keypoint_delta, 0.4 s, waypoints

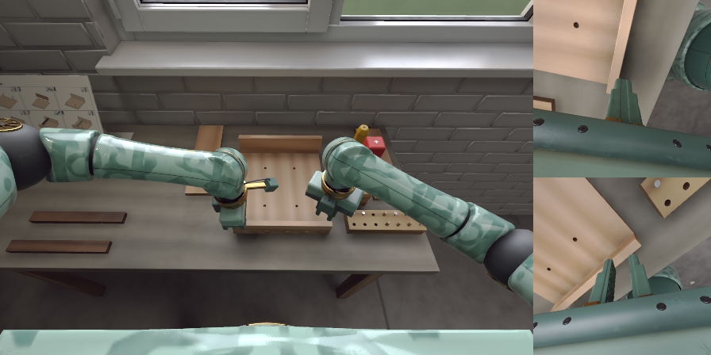R 146 557 281, 0 100 1, 86 0 -51, 20. L -63 568 265, 8 100 0, -1 0 -100, 0. Base. Head 0 55. Camera 663, 0 82 57, 100 0 0

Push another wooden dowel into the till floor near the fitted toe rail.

R589471516501500499501500499 L380495454581478498581478498 B500500500 E500500
